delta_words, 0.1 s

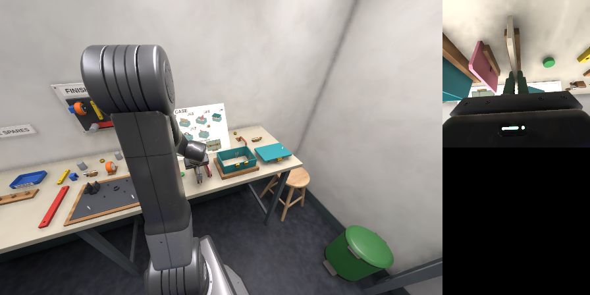R -133 559 558, -16 86 48, -95 0 -33, 5. Base. Camera 613, 0 61 79, 100 0 0

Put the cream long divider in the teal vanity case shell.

R up 4 close 5 B500500500
